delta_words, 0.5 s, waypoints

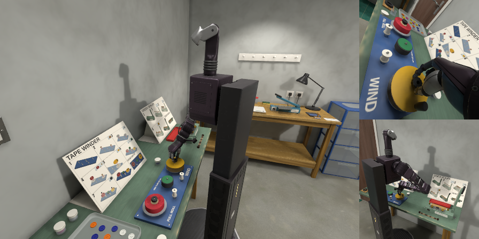R -21 603 845, 0 100 -1, -82 0 -57, 8, tips 3 24 105, 23 50 105, 5 38 59, -8 35 51, -18 34 48. Base. Camera 686, 0 38 93, 100 -1 0

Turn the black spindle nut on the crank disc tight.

R right 0 tipaway 0 close 8t514512496i493490496m500500500l500500500 B500500500
